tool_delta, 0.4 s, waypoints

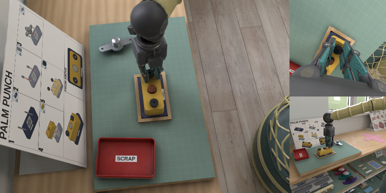R -7 859 517, 0 100 0, 94 0 33, 22. Camera 964, -2 89 45, 100 3 0

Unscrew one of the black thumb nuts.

R499501500500500402496
